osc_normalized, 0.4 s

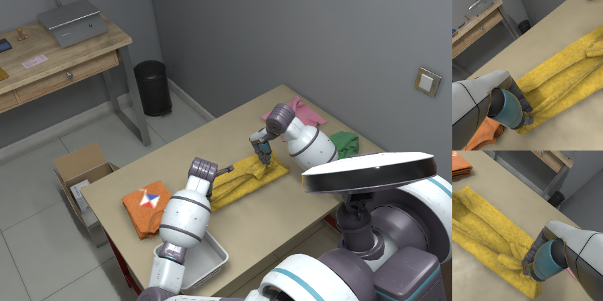R 700 -273 99, -24 -2 -97, 97 -2 -24, 0, tips 18 48 153, 27 60 154, 6 60 155. L 720 10 56, -20 2 -98, -97 16 20, 0, tips 20 -47 154, 27 -64 155, 7 -63 156. Base. Camera -141 536 1307, 57 -42 -70, -63 -77 -5

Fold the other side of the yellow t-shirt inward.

[0.136, -0.021, -0.176, 0.014, 0.074, 0.143, 0.99, 0.000, 0.000, 0.000, 0.000, 0.000, 0.000, 0.000, 0.000, 0.000, 0.061, 0.005, -0.070, 0.027, 0.082, 0.022, 1.00, 0.000, 0.000, 0.000, 0.000, 0.000, 0.000, 0.000, 0.000, 0.000, 0.000, 0.000, 0.000]
